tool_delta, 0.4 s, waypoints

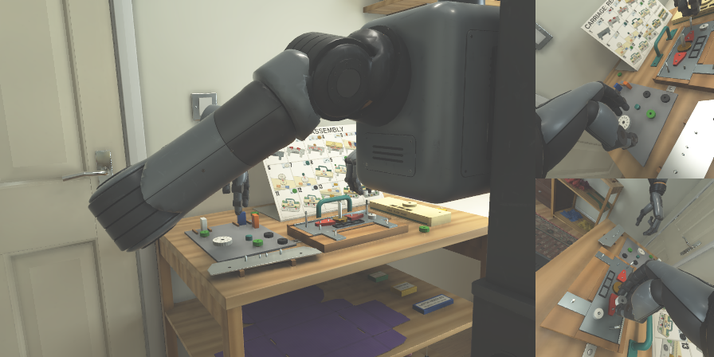R 254 243 1117, 0 100 0, -93 0 -37, 13, tips 16 30 124, 25 61 125, 6 58 124, -13 42 57. L -76 231 945, 0 100 1, -4 1 -100, 45, tips 16 -16 124, 26 -77 125, 6 -78 125, -13 -40 66. Base. Camera 356, -1 18 98, 100 4 0

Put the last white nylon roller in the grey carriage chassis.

R533631497500500450487t501511497i499494498m500497499r500499501 L500500500t500500500i500500500m500500500r500500500 B500500500
